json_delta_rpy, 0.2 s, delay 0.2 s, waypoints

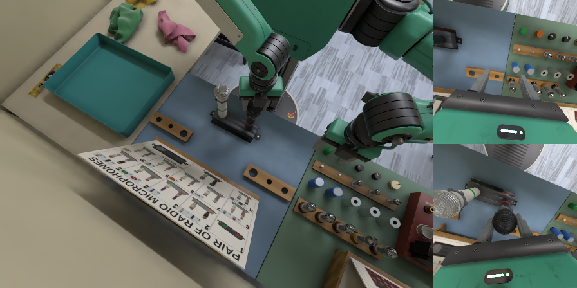R 416 65 200, 0 0 -100, -51 86 0, 49. L 441 317 211, 1 0 -100, 0 100 0, 67. Base. Camera 735 149 745, -26 -21 -94, -54 84 -4

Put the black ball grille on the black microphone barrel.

{"right": {"position": {"x": 0.0, "y": -0.3, "z": 1.2}, "rotation": {"roll": 0.4, "pitch": -0.1, "yaw": -52.0}, "grip": 0.36}, "left": {"position": {"x": 0.1, "y": -0.5, "z": 0.6}, "rotation": {"roll": 0.2, "pitch": -0.1, "yaw": -0.9}}, "base": {"forward": -0.3, "left": 0.4, "turn_left": 0.0}}
